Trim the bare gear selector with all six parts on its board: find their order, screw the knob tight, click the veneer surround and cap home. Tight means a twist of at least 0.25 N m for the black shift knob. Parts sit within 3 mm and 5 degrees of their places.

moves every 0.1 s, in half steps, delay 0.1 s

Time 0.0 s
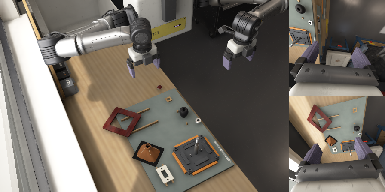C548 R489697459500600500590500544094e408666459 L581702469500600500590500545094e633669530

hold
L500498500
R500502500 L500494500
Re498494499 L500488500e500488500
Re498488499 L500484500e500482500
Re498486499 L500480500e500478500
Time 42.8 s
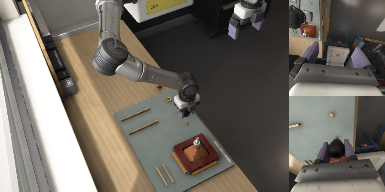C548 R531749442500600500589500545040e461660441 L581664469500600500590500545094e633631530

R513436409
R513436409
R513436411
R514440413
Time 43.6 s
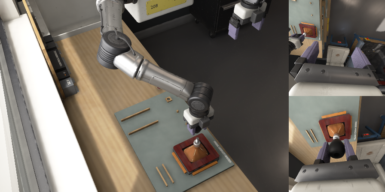C548 R536727406500600501589499545040e467655441 L581664469500600500590500545094e633631530

R504522484498500501500
R501522496
R500510500
hold
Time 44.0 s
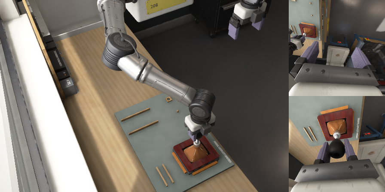C548 R537731404500600500589500545040e470657442 L581664469500600500590500545094e633631530

hold
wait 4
R501502498
R503506497502500499500
R502512499
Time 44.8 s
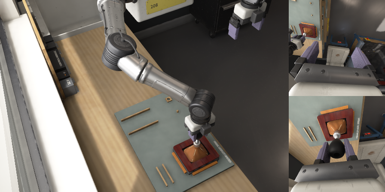C548 R537731404500600500589500545040e470658442 L581664469500600500590500545094e633631530

R500516500
R499520498
R499522498
R500520500
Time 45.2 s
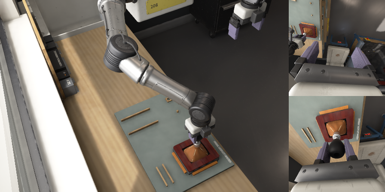C548 R537735403500600501589499545040e471661442 L581664469500600500590500545094e633631530

R500518500
R500512500
hold
hold
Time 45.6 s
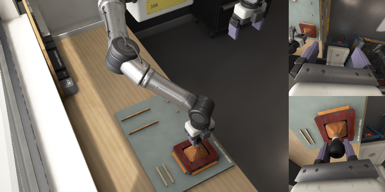C548 R537738404500600501589499545040e472662442 L581664469500600500590500545094e633631530

R500502500498500501500
R498500501498508501504
R498500501498544501500
R499502502498584501500
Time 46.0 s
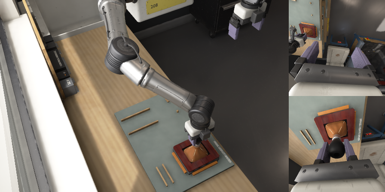C548 R537738404500600500595500532040e471662442 L581664469500600500590500545094e633631530

R499502502500604500500
R501502502500606500500e508488500
R501502502500606500500
R501502502500606500500
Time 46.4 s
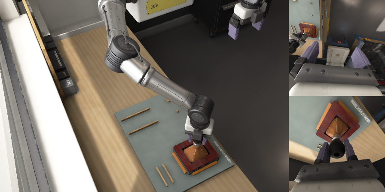C548 R537738404500600500589500455040e472660442 L581664469500600500590500545094e633631530

R501502502500608500500
R502502501500608500500
R502502501500608500500
R502502501500606500500e509488502
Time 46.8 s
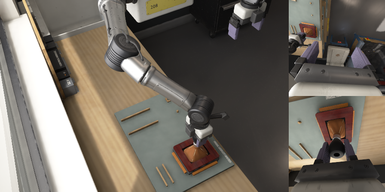C548 R536738404500600500528500404040e473659442 L581664469500600500590500545094e633631530

R502502499500606500500
R504502499500606500500
R504502499500606500500
R503502497500608500500
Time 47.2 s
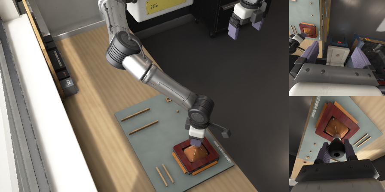C548 R537738404500600500451500413040e474656442 L581664469500600500590500545094e633631530

R503502497500608500500
R503502497499606498500e502502499
R501502498498606499500
R501502496500608500500
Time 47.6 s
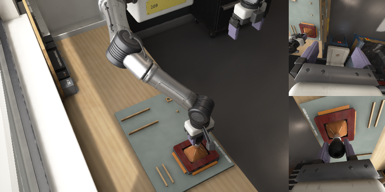C548 R537738404500600500403500475040e475655442 L581664469500600500589500545094e633631531

R501502496500608500500e499510498
R501502496500606500500
R501502496500606500500
R499502496498608501500e500500500
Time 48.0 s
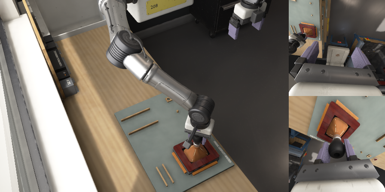C548 R537739404500600500415500553040e475656442 L581664469500600500590500545094e633631530

R499502496498608501500
R499502496500608500500
R497502497500608500500
R498502499500600500510
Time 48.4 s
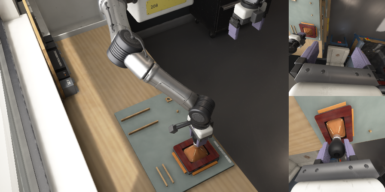C548 R537739404500600500480500598040e476655443 L581664469500600500590500545094e633631530

R498502499500566500507
R498502499500532500500
hold
hold
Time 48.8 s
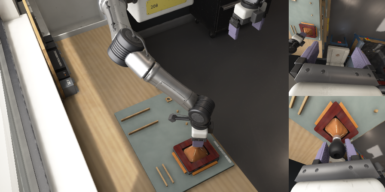C548 R537739404500600500513500599047e476654443 L581664469500600500590500545094e633631530

hold
hold
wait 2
R500500500500456500500
R500500500500410500500
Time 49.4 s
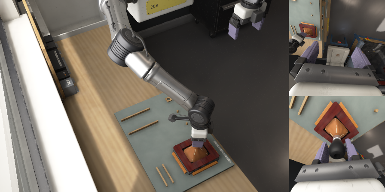C548 R537739404500600500499500600047e476655443 L581664469500600500590500545094e633631530

R498500501500394500500
R500500500500394500500
R500500500500392500500
R500500500500392500500
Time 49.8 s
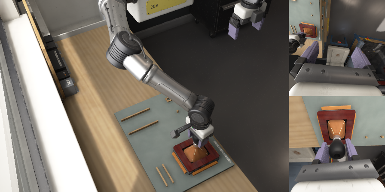C548 R537739404500600500427500568047e474657442 L581664469500600500590500545094e633631530

R500500500500394500500
R500500500500394500500
R500500500500392500500
R500500500500392500500
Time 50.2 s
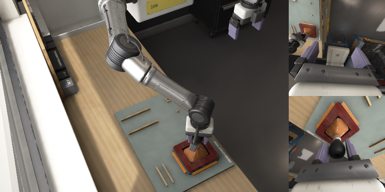C548 R537739404500600500400500494047e473660442 L581664469500600500590500545094e633631530

R500502500500392500500
R500500500500394500500
R500500500500394500500
R500500500500392500500
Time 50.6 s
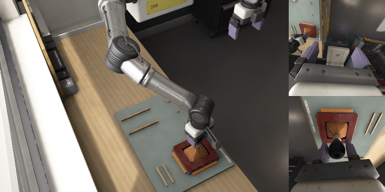C548 R537739404500600500435499424047e472662442 L581664469500600500590500545094e633631530

R500502500502392499500
R500500500502392499500e502500499
R500500500500394500500
R502498499500394500500
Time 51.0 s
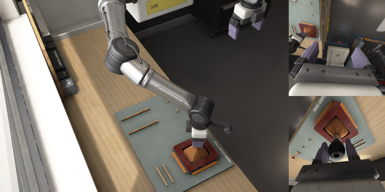C548 R537739404500600500511500401047e471662442 L581664469500600500590500545094e633631530

R500500500500394500500
R498502501500392500500
R500500500500392500500
R500500500500392500500
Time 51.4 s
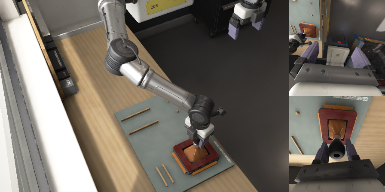C548 R537739404500600500580500440047e471664442 L581664469500600500590500545094e633631530

R500500500500394500500
R500500500502400499488
R500500500502432499500
R500500500500468500500
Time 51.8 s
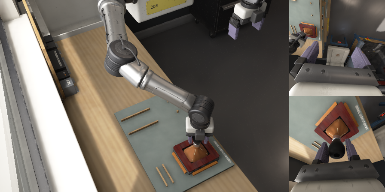C548 R537739404500600500600500504044e470665442 L581664469500600500590500545094e633631530

R500500500
R500500500500506500500
R500500500500546500500e502494499
R500500500500586500491
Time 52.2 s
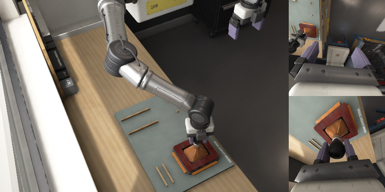C548 R537739404500600500600500494041e470665442 L581664469500600500590500545094e633631530

R500500500500604500500
R500500500500606500500
R500500500500606500500
R500500500500606500500e506492498
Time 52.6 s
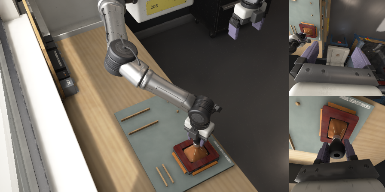C548 R537739404500600500566500425041e470664442 L581664469500600500590500545094e633631530

R500500500500608500500
R500500500500608500500
R500500500500606500500
R502500499500608500500
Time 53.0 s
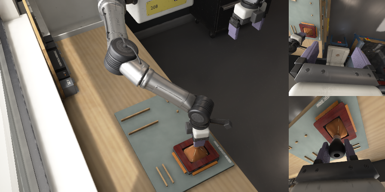C548 R537739404500600500491500400041e471663442 L581664469500600500590500545094e632632530

R502500499500608500500e507488502
R502500499500606500500
R501500498500606500500
R499500498500608500500
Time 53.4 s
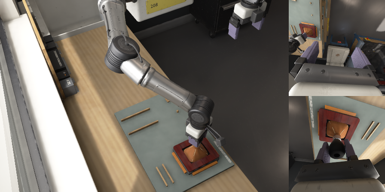C548 R537739404500600500421500438041e472661442 L581664469500600500589500545094e633631530

R499500498500608500500
R501500498500608500500
R501500498500608500500
R499500498500606500500e506490500
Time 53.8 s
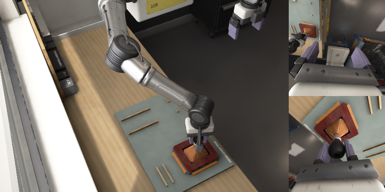C548 R537739404500600500401500515041e473660442 L581664469500600500590500545094e633631530

R499500498500606500500
R499500498500608500500
R499500498500608500500
R499500498500608500500e510486499
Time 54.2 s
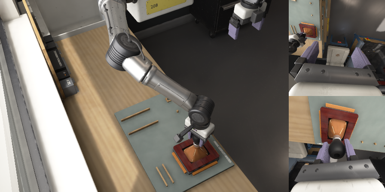C548 R537739404500600500443500582041e474658442 L581664469500600500590500545094e633631530

R499500498500608500500
R499500498500600500510
R499500498500568500506
R499500498500532500500
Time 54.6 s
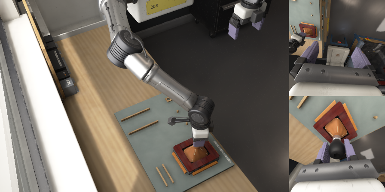C548 R537739404500600500508500600041e475656443 L581664469500600500590500545094e633631530

R499500498500510500500
R500500500
hold
hold
hold
